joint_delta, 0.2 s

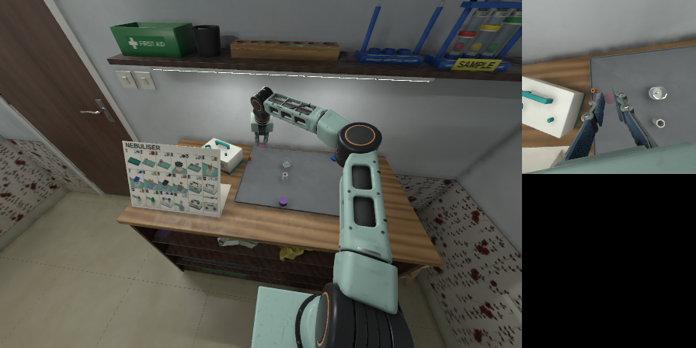R joints 12 73 81 67 -88 71 48, 724 240 174, 40 7 -91, 14 -99 -1, 21. Torso joints 392. Base. Camera 0 145 690, 69 9 -72, 13 -99 0

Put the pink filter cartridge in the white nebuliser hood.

R499500500499499500500479 B500528500
